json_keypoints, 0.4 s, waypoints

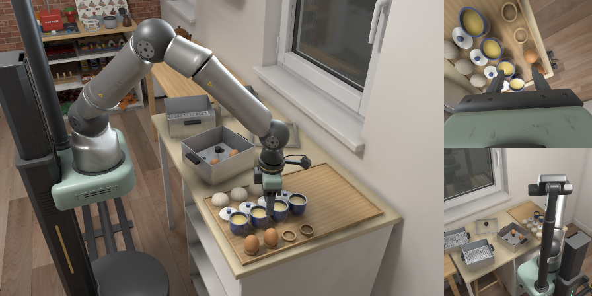R 459 -375 131, 0 0 -100, -38 -92 0, 59. Base. Camera 52 -1066 837, 30 78 -55, 93 -37 -1
{"arm": {"points": [458.9, -375.8, 251.0, 473.6, -338.9, 131.1, 443.7, -411.7, 130.9]}, "base": [0.0, 0.0, 0.000]}

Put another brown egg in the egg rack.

{"arm": {"points": [452.4, -414.9, 214.6, 468.0, -378.3, 94.8, 438.0, -451.1, 94.5]}, "base": [0.0, -0.7, 0.000]}
